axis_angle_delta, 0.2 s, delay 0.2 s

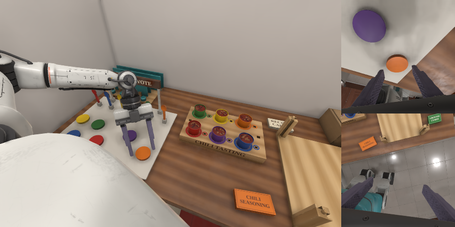R 299 -250 386, 0 0 -100, 0 -100 0, 128. L 298 356 46, -22 -41 -88, 88 -47 0, 72. Base. Head 43 42. Camera 131 56 526, 54 50 -67, 68 -74 0

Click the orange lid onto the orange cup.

left position: 0.0 0.0 -1.7; rotation: 0.49 -0.85 -0.20 0.1
base: 0.0 0.0 0.0
